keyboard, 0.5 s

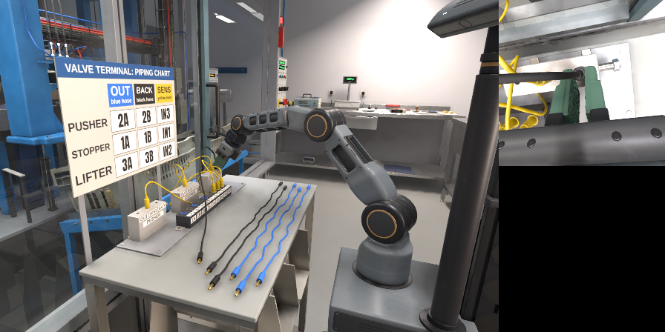R -114 309 1189, -50 85 18, 34 -1 94, 11. Base. Camera 408, 0 26 97, 100 -1 0

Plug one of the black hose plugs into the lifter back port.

> a1 r15 x11
